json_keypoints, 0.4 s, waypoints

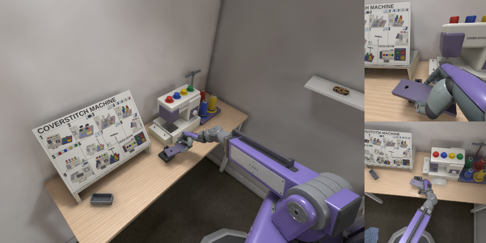R 615 -120 115, 25 59 -77, 94 -33 5, 22, tips 14 17 122, 14 75 123, 7 33 70, -8 29 64, -17 31 56. Base. Camera 233 463 921, 41 -63 -66, -79 -61 8
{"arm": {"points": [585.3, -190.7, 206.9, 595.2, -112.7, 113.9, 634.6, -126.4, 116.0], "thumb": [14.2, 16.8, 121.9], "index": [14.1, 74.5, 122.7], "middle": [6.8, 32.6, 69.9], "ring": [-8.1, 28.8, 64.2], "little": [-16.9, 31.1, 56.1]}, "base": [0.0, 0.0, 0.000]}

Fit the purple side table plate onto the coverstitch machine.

{"arm": {"points": [625.7, -183.5, 250.7, 679.0, -129.2, 156.9, 697.4, -148.6, 160.0], "thumb": [16.5, 46.8, 112.9], "index": [18.9, 43.8, 114.9], "middle": [6.8, 32.6, 69.7], "ring": [-8.6, 29.1, 62.9], "little": [-16.4, 31.1, 56.9]}, "base": [0.0, 0.1, 0.000]}
